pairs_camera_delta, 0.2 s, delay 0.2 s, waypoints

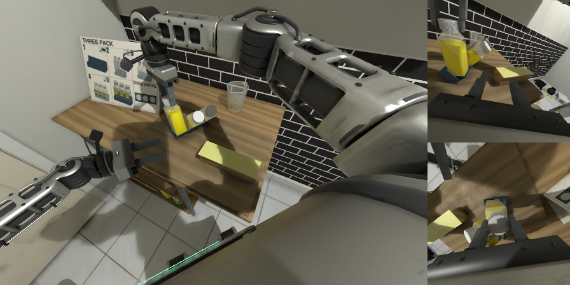R -161 -154 513, -1 64 77, -69 -56 46, 43. L -167 17 447, 85 -28 44, 51 61 -60, 48. Base. Head -24 52. Camera 498, 0 -62 -79

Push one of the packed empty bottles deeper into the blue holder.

R: position x=-2 y=+1 z=+5 rotation rx=+1.0 ry=-0.4 rz=+0.3 grip=-10 | L: position x=+35 y=-16 z=+21 rotation rx=-3.6 ry=-12.4 rz=-10.6 grip=-15
